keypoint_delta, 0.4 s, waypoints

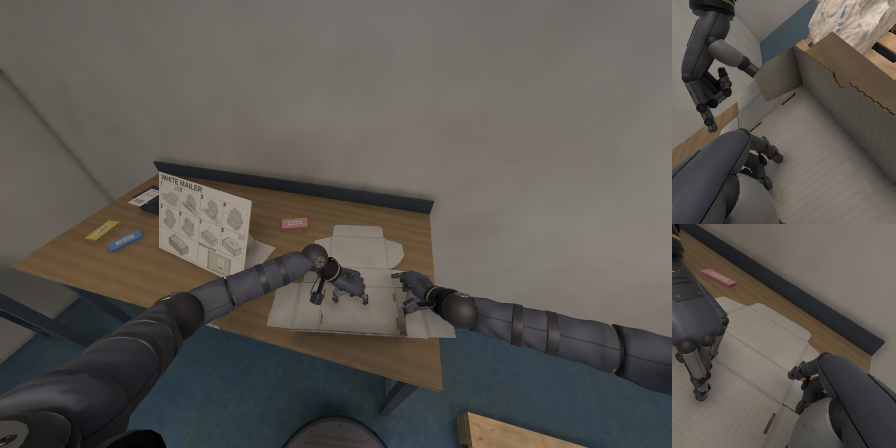R 190 623 351, -26 95 15, -9 -18 98, 73, tips 14 -13 122, 15 106 124, 6 44 74, -10 40 66, -21 39 59. L 45 664 350, 0 100 2, -100 0 8, 51, tips 15 -3 125, 15 -94 125, 6 -44 74, -9 -40 66, -21 -39 59. Base. Head 6 43. Camera 1481, 0 69 73, 100 0 0

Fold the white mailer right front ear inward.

R436511499526498480542521475t502502500i501500500m500500500r500500499l500500499 L494524500502496498471502500t498499500i503527500m500500499r500500500l500500500 B500500500
